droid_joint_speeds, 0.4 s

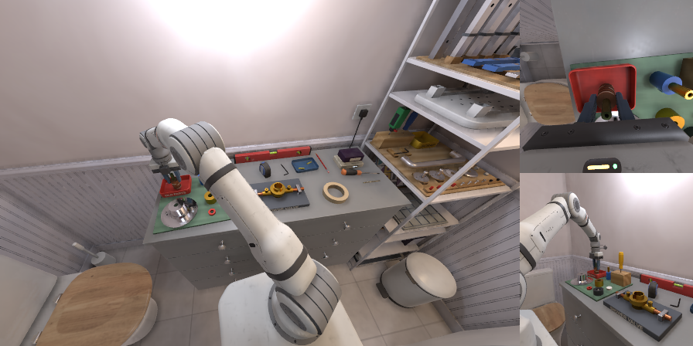R joints -31 50 66 0 64 35, 640 352 73, 0 0 -100, -7 -100 0, 34. Torso joints 510. Base. Camera 2 128 664, 68 -20 -70, -28 -96 0

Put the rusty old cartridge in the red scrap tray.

[0.00, 0.03, 0.01, 0.00, -0.04, 0.00, 1.00, 0.000, 0.000, 0.000, 0.000]
